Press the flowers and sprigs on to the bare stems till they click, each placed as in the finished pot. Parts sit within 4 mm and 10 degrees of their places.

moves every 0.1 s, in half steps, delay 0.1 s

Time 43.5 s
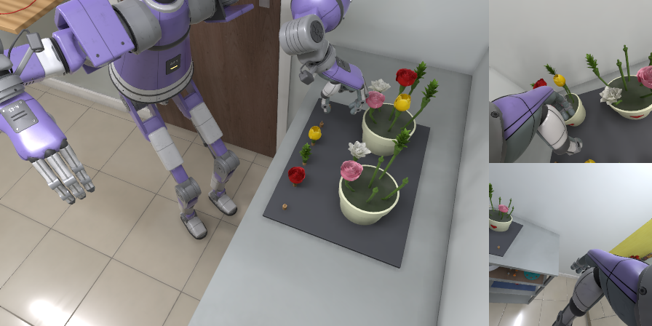C553 R415617339500600500566500425096t515488623i521606624m504606625r487607622e342609382 L543654405500600502400500498045t515483624i524423625m506423625r490459566e543595474

L486520517500500500500
L478534526497500500500
L470550535e508514512
L467560538497500500500
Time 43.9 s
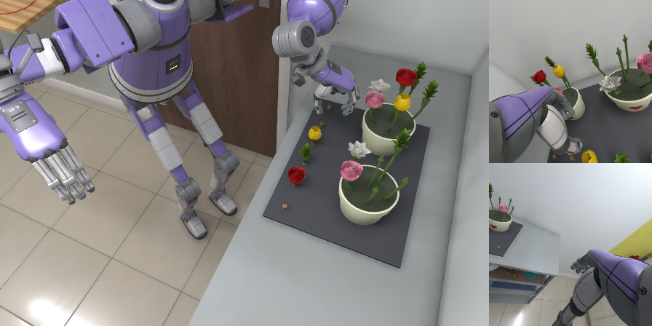C553 R415617339500600500566500425096t515488623i521606624m504606625r487607622e342609382 L539660409500600501400500498045t515483624i524423625m506423625r490459566e544597476

L470562535
L478558526
L487544515
L495526506
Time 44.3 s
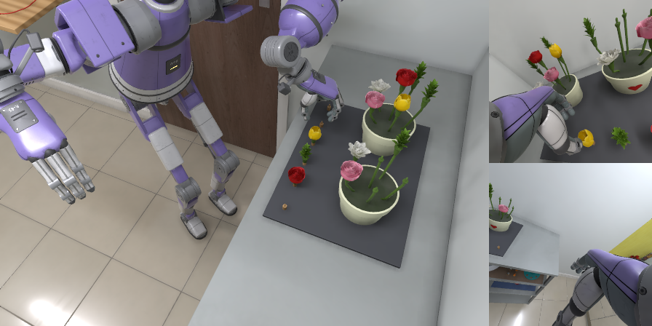C553 R415617339500600500566500425096t515488623i521606624m504606625r487607622e342609382 L534672416500600500400500498045t515483624i524423625m506423625r490459566e546602477

L499514502
hold
hold
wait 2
L500512500
